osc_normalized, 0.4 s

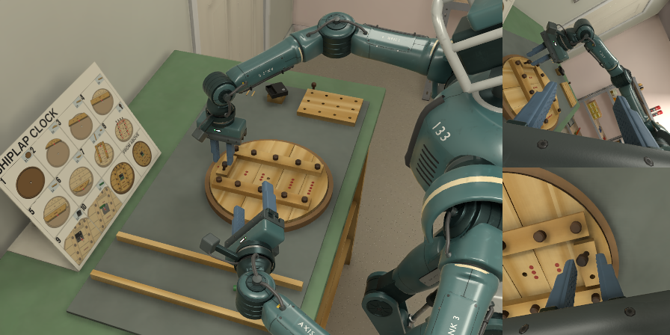R 586 -114 86, 0 0 -100, 100 -10 0, 26. L 434 182 268, 26 -97 0, -62 -16 77, 73. Base. Camera 244 915 1054, 19 -71 -68, -97 -24 -1

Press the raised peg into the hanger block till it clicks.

[0.000, 0.000, 0.000, 0.000, 0.000, 0.000, 1.00, 0.000, 0.000, 0.000, 0.000, 0.000, 0.000, -0.33, 0.000, 0.000, 0.000]
